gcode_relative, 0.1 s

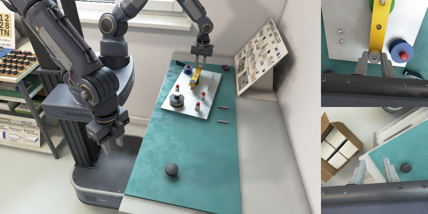R 255 -437 190, 0 0 -100, 48 88 0, 35. L 502 271 76, 0 1 -100, -99 16 0, 25. Base. Camera 461 -833 714, -12 74 -66, 99 16 0

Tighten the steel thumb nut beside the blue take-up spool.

T2 G91 G1 X0.7 Y-0.4 Z-0.1 A0.0 B0.0 C-12.1 S0.2
